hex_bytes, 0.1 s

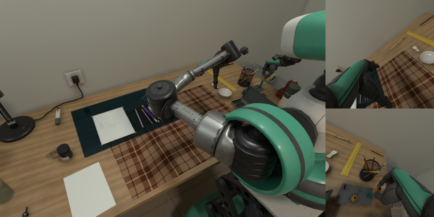R 628 616 953, -9 100 0, -15 -2 99, 3, tips 16 34 124, 15 60 126, 6 45 63, -10 43 56, -22 41 51. L 223 511 749, 0 100 0, 48 0 -88, 96, tips 15 12 123, 21 -106 124, 4 -106 125, -13 -107 122, -28 -104 102. Base. Camera 738, 1 68 73, 100 -1 0

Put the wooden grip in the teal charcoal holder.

800800800800800800FFF8067CD8187F7831815800800800800800800800800800800800800800800800000800800800800800800800800800800800800800800800800800800
